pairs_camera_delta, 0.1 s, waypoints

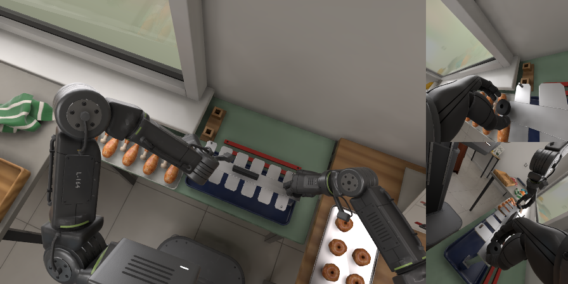R 237 144 908, 1 35 94, -97 -21 9, 21, tips 13 20 104, 19 53 105, 6 55 106, -9 35 47, -18 35 43. L -52 30 955, 2 35 94, 38 86 -33, 40, tips 13 -13 104, 20 -66 106, 5 -66 105, -8 -34 56, -18 -33 51. Base. Camera 1839, -2 -35 -93

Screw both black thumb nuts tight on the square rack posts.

R: position x=+1 y=+3 z=+7 rotation rx=+0.3 ry=+0.3 rz=+0.8 grip=-14 thumb thumb_x=+1 thumb_y=+16 thumb_z=-4 index index_x=+0 index_y=-7 index_z=-2 middle middle_x=-1 middle_y=-8 middle_z=-3 ring ring_x=+0 ring_y=+0 ring_z=+0 little little_x=+0 little_y=-1 little_z=+1 | L: position x=+0 y=+2 z=+7 rotation rx=-0.5 ry=+0.0 rz=+0.2 grip=-1 thumb thumb_x=+0 thumb_y=+0 thumb_z=+0 index index_x=+0 index_y=+0 index_z=-1 middle middle_x=+0 middle_y=+0 middle_z=+0 ring ring_x=+0 ring_y=+0 ring_z=+0 little little_x=+0 little_y=+0 little_z=+0 | base forward=+0 left=-1 turn_left=+0.0
